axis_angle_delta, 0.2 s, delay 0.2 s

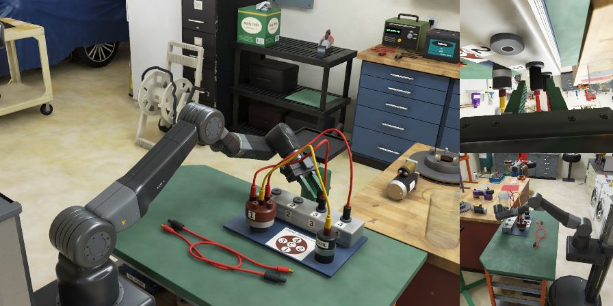R 742 -253 113, -21 -79 -57, 96 -27 1, 31. Base. Camera -503 -879 904, 71 56 -43, 63 -78 2

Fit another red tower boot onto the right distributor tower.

position: -0.5 6.6 6.3; rotation: -0.10 0.79 0.60 13.0
